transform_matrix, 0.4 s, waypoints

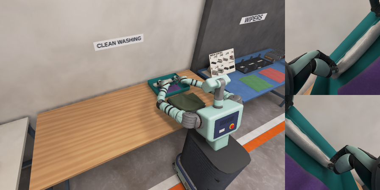R 808 -95 47, 44 1 -90, 90 0 44, 2, tips 11 36 102, 14 51 105, 3 52 105. L 805 107 49, 44 0 -90, -90 0 -44, 0, tips 16 -37 103, 17 -52 106, 3 -46 104. Base. Camera -368 800 1064, 70 -29 -65, -40 -92 -2
right matrix: 0.000 0.898 0.440 0.808 1.000 -0.002 0.005 -0.095 0.006 0.440 -0.898 0.047; gripper: 0.002; thumb: 0.011 0.036 0.102; index: 0.014 0.051 0.105; middle: 0.003 0.052 0.105
left matrix: 0.003 -0.898 0.439 0.805 -1.000 -0.003 0.000 0.107 0.001 -0.439 -0.898 0.049; gripper: 0.000; thumb: 0.016 -0.037 0.103; index: 0.017 -0.052 0.106; middle: 0.003 -0.046 0.104
base: 0.000 0.000 0.000

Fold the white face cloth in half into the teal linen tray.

right matrix: -0.001 0.919 0.393 0.794 1.000 -0.002 0.007 -0.095 0.007 0.393 -0.919 0.039; gripper: 0.000; thumb: 0.016 0.058 0.090; index: 0.017 0.034 0.097; middle: 0.004 0.043 0.101
left matrix: 0.002 -0.920 0.392 0.790 -1.000 -0.002 0.003 0.107 -0.002 -0.393 -0.920 0.041; thumb: 0.016 -0.060 0.091; index: 0.017 -0.030 0.096; middle: 0.004 -0.040 0.101
base: 0.001 0.000 0.000
